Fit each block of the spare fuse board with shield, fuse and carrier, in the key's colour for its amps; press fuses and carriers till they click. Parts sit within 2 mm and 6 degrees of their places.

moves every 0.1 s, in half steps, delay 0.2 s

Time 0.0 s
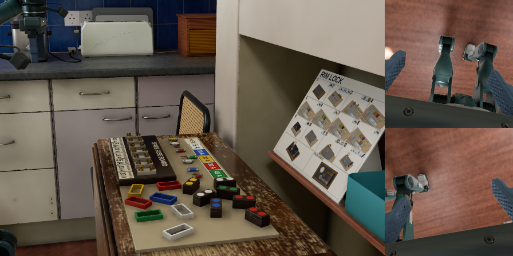C517 R401578480500600500513500401110e330532458 L380564640500600500513500401110e353523708

hold
B501499503
B503497511
B506495523
B509493535
B511491545
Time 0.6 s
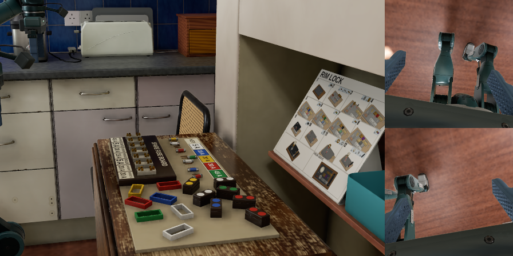C517 R406578483500600500517500401110e335532458 L379564641500600500517500401110e350523709

B514488554
B516486562
B518485569
B520485574
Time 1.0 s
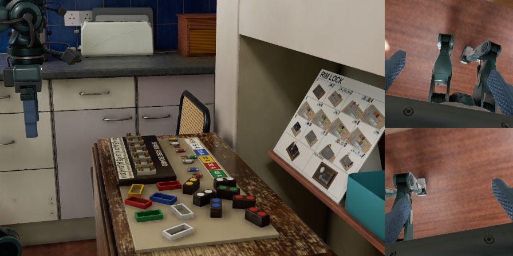C517 R427578495500600500532500405110e362532460 L377564647500600500532500405110e337523710

B521484578
B521484580
B521483580
B520484578
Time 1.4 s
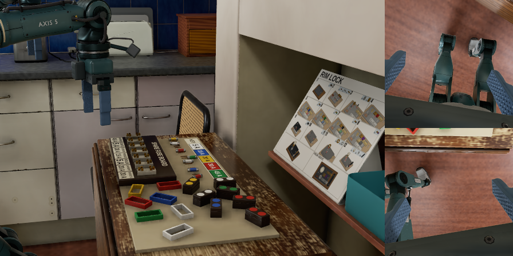C517 R455578519500600500552500415110e399532470 L371564656500600500552500415110e319523708

B520484575
B518486570
B516487563
B514488555
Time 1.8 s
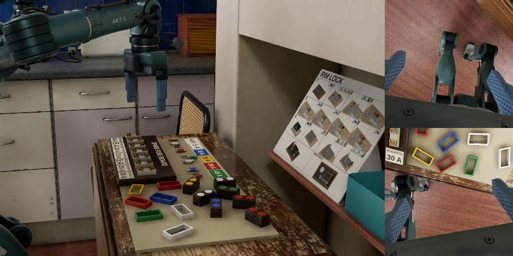C517 R477578549500600500570500429110e433532488 L364564663500600500570500429110e301523702

B512490546
B509492536
B506495525
B504497513
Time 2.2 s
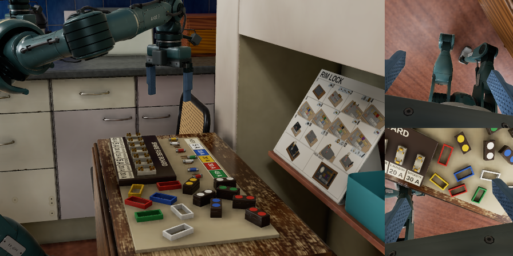C517 R487578569500600500579500439110e452532503 L359564667500600500579500439110e291523696

hold
hold
hold
hold
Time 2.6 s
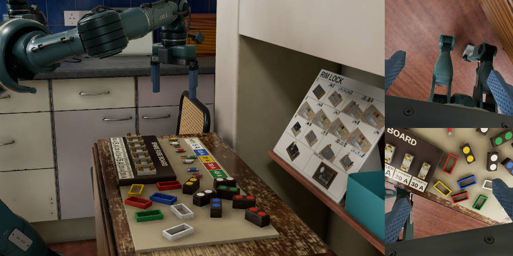C517 R488578573500600500581500441110e455532506 L358564668500600500581500441110e290523695

hold
R498502496500506500460
R493506491500512500460
R488516482500522500460
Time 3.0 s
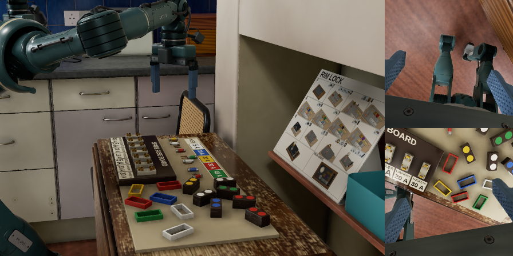C517 R488578573500600500580500440110e454531505 L358564668500600500581500441110e290523695

R485526476500530500460
R481532472500536500460
R479536471500538500462
R481538472500538500500
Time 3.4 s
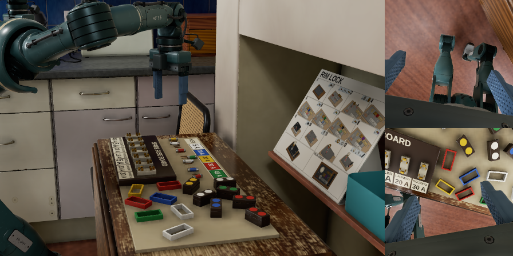C517 R485583568500600500566500425074e448526502 L358564668500600500581500441110e290523695

R481540472500538500500
R481540472500538500500
R479538471500540500500
R481538472500540500500
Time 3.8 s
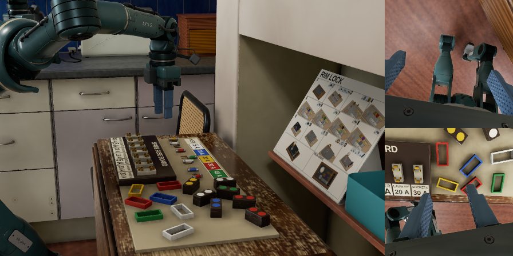C517 R480591562500600500542500409045e442521499 L358564668500600500581500441110e290523695

R481540472500538500500
R479540469500538500500
R479540469500538500500
R479538471500538500500
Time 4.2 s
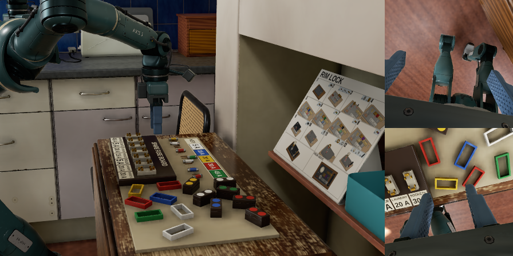C517 R476600556500600500514500401045e437518497 L358564668500600500581500441110e290523695

R481538472500538500500
R481538472500538500500
R481540472500538500500
R481540470500538500500
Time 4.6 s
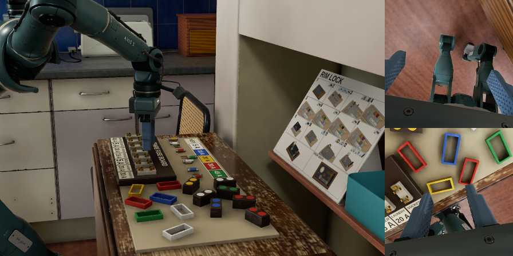C517 R472608550500600500486500401045e433515497 L358564668500600500581500441110e290523695

R481538472500538500500
R481536474500536500500
R483532476500532500500
R490524483500520500500
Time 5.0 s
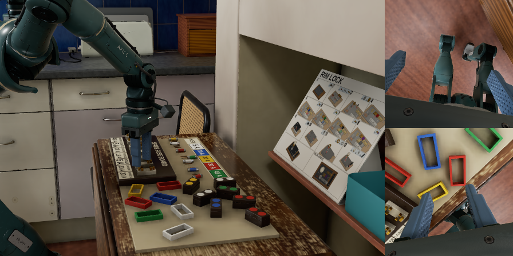C517 R468617544500600500459500409045e432513497 L358564668500600500581500441110e290523695

R495514491500510500500
R498506498
hold
R500500500500500500500
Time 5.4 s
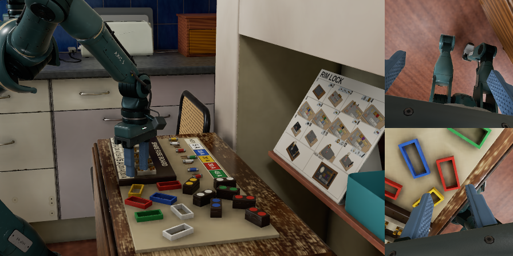C517 R466620541500600501450501414045e433513498 L358564668500600500581500441110e290523695

hold
R500502500500500500497
R500512500
R500526500
R502544500
R502556498
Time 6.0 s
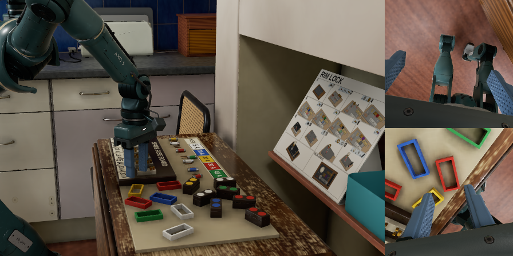C517 R466622541500600501450501414042e435514498 L358564668500600500581500441110e290523695

R500550498498498500500
R500536500
R500518500500500500500
hold
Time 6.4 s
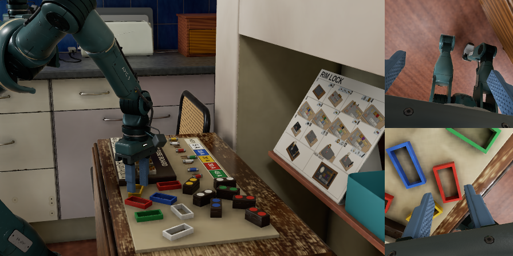C517 R466632541500600500450500413042e442520500 L358564668500600500581500441110e290523695

hold
hold
hold
R500510500
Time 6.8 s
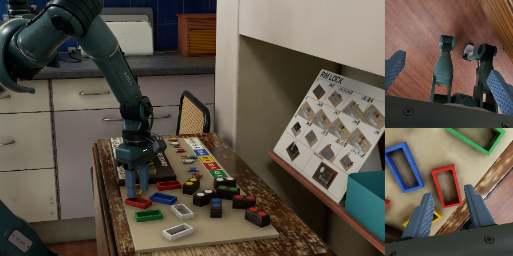C517 R466634541500600500450500413042e442520500 L358564668500600500581500441110e290523695

R500522500
R500526500
R500524500
R500518500
R500512500
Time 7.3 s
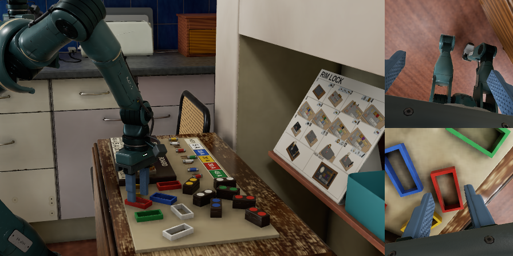C517 R466638541500600500450500413042e445523501 L358564668500600500581500441110e290523695

hold
hold
R500500500500500500488
hold
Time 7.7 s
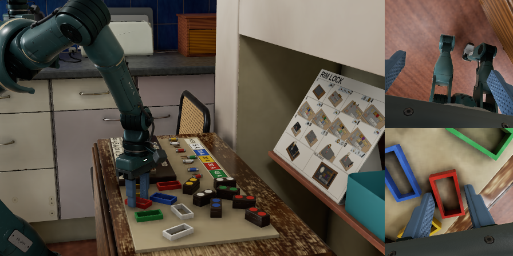C517 R466640541500600500450500413042e446524501 L358564668500600500581500441110e290523695

hold
hold
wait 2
R500488500
R500472502500498500500
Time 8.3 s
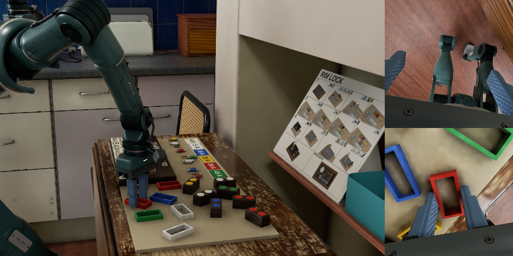C517 R466640541500600500450500413032e446524501 L358564668500600500581500441110e290523695

R499450510500494500500e471476489
R499438522500488500500
R501444540500478500500
R501462559500470500500
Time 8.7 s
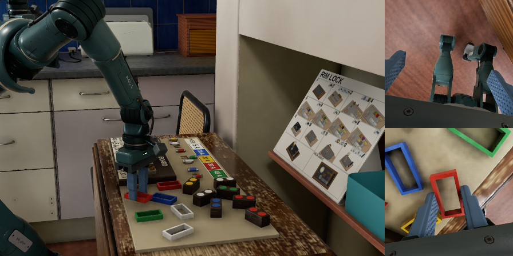C517 R466632542500600500453500412032e441519499 L358564668500600500581500441110e290523695

R502482571500464500500
R504494573500462500500
R504500573500462500500
R504500573500462500500
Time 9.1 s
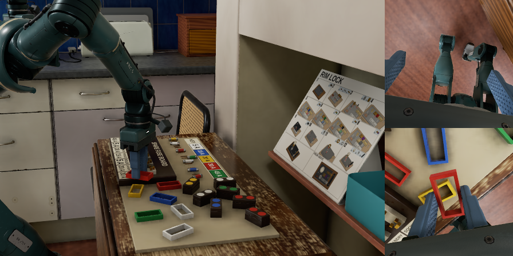C517 R467625555500600500474500403032e446524501 L358564668500600500581500441110e290523695

R504502573502462500500
R504504573502462500500
R502508569500464500500
R501510559500470500500
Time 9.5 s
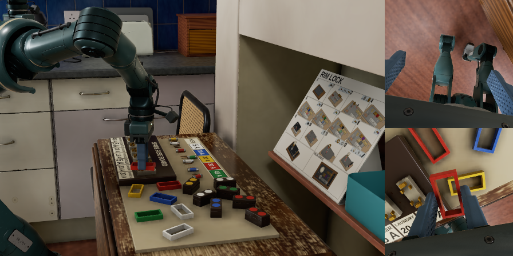C517 R467626571500600501502501400032e456536506 L358564668500600500581500441110e290523695

R501510540500480500500
R501508522500490500500
hold
R500502502500498498500
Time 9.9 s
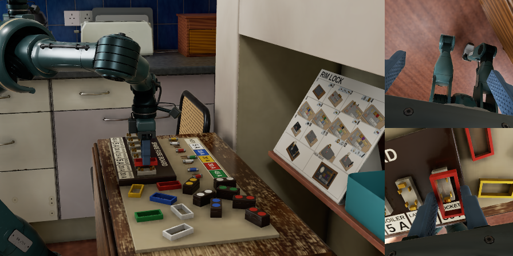C517 R468627581500600500521500402032e462547511 L358564668500600500581500441110e290523695

hold
R500500500
R500500500
R500506500500500502500
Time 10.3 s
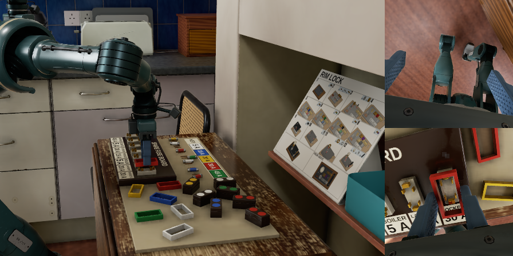C517 R468628582501600500523500403032e462547511 L358564668500600500581500441110e290523695

R500512500
R500516500
R500518500
R500518500
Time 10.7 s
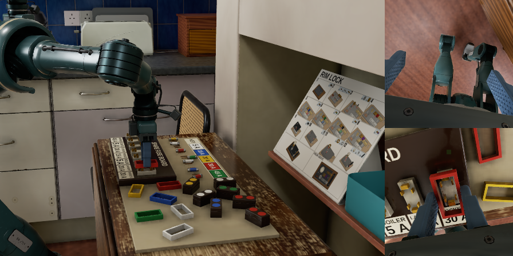C517 R468630582500600500523500403032e462548512 L358564668500600500581500441110e290523695

R500514500
R500508500
hold
hold
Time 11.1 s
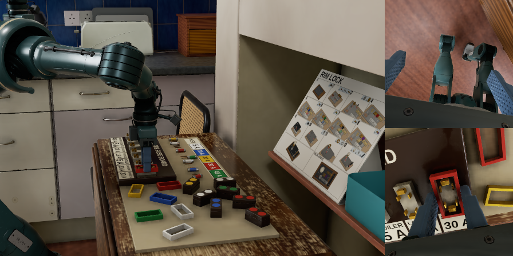C517 R468633582500600500523500403032e463549512 L358564668500600500581500441110e290523695

hold
R500504500
R500510500
R500510500
R500506500500500500510
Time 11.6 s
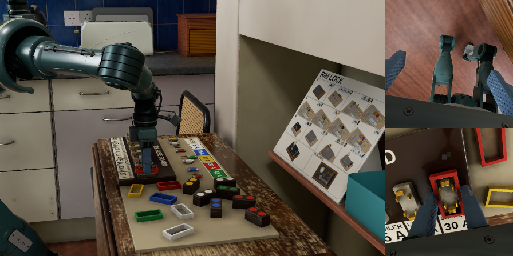C517 R468634582500600500523500403032e463550512 L358564668500600500581500441110e290523695

R500504500
hold
hold
hold
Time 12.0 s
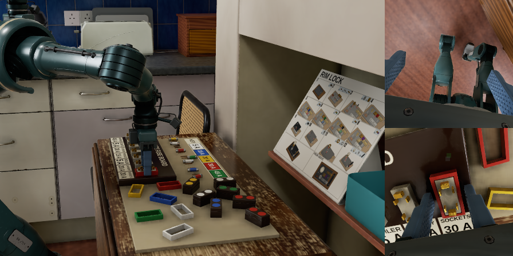C517 R468635582500600500523500403042e463550513 L358564668500600500581500441110e290523695

hold
R500488500
R500474500
R500466496500496500500
R499466494500490500503
R497476488500478500500
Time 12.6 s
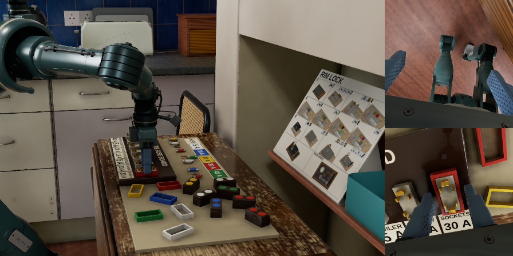C517 R468631582500600500523500403042e462548512 L358564668500600500581500441110e290523695

R496490481500470500500
R494500479500466500500
R495500477500464500500
R495500475500462500500
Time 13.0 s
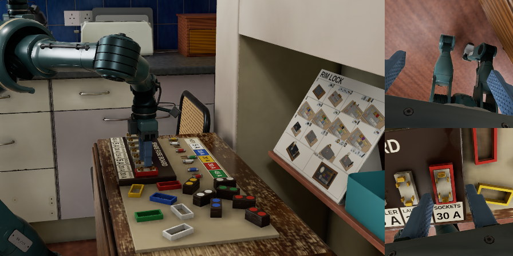C517 R467627579500600500539500408045e460543509 L358564668500600500581500441110e290523695

R495500477500462500500
R494500479500462500500
R497500477500462500500
R497500477500462502500e485482486
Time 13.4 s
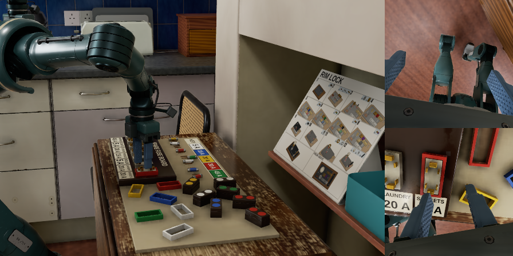C517 R466627574500600500563500422045e457537507 L358564668500600500581500441110e290523695

R495500477500462502500
R495500477500462500500
R495500475500462500500
R497500477500464500500
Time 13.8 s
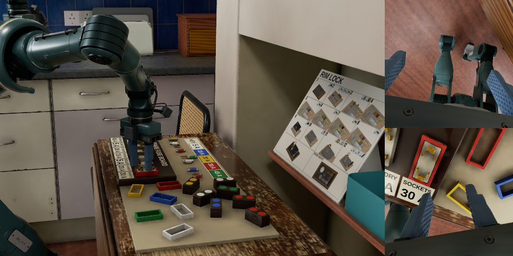C517 R465627569499600500582501443045e454533505 L358564668500600500581500441110e290523695

R497502477500464500500
R495508477500462500500
R495514477500462500500
R494524479500466500500
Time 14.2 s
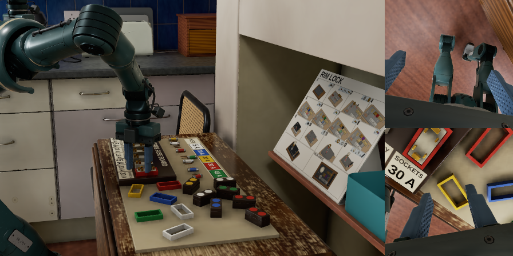C517 R464628564499600501595501468045e452528504 L358564668500600500581500441110e290523695

R498528482500470500500
R499524488500480500500
R499516494500490500500
R498508498500496498500
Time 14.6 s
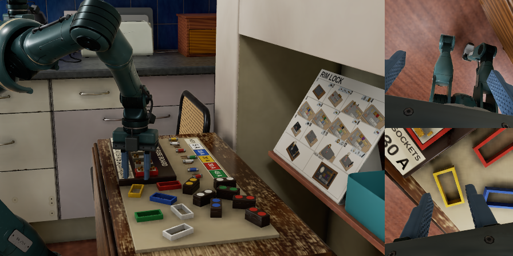C517 R463633560499600501600501492045e452528504 L358564668500600500581500441110e290523695

hold
hold
hold
R502510500
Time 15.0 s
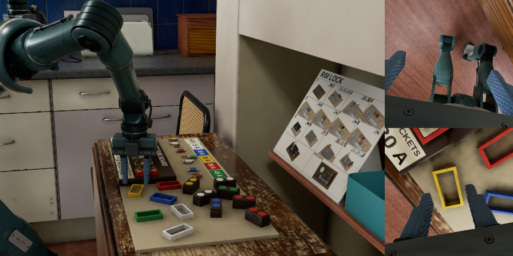C517 R463634560500600501600500495045e452528505 L358564668500600500581500441110e290523695

R502522500498500502500
R500526500
R500520498
R500514498
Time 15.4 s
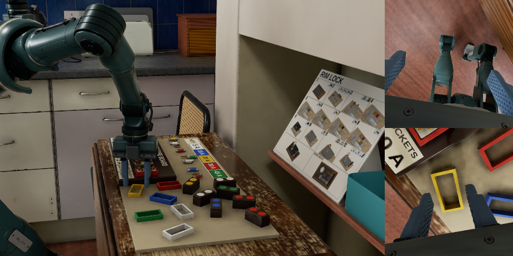C517 R463638560499600500600501495045e454531506 L358564668500600500581500441110e290523695

R500510500
R500506500
R500502500
hold
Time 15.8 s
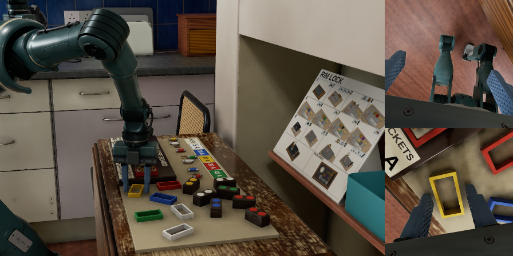C517 R463640560499600500600501495045e455533506 L358564668500600500581500441110e290523695

R500500500500500500485
hold
hold
hold
hold
